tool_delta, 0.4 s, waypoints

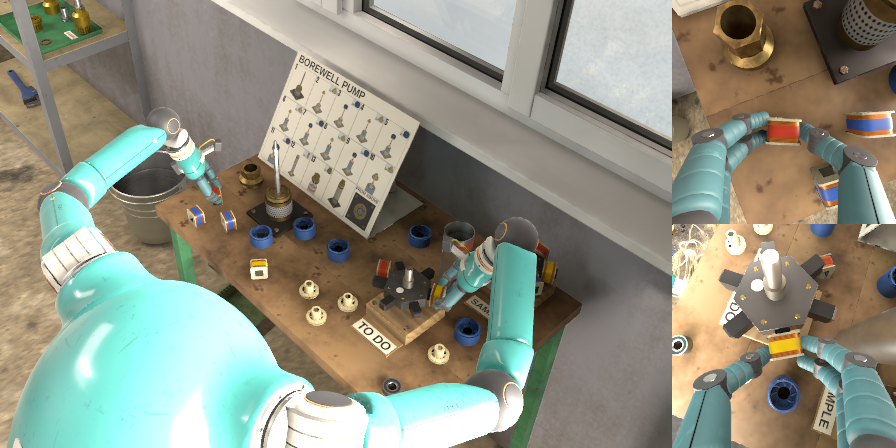R 212 1113 1010, -43 87 22, 43 -2 90, 27, tips 0 -21 144, 12 25 146, -12 22 146. L -283 1173 1389, 36 93 11, 30 -1 -95, 30, tips 0 23 144, 12 -24 146, -12 -24 146. Base. Camera 1960, 0 67 74, 100 0 0

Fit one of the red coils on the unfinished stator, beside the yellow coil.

R516497508501501499485t500519493i500479493m500482493 L499500501500500500486t500475489i500522492m500522492 B500500500
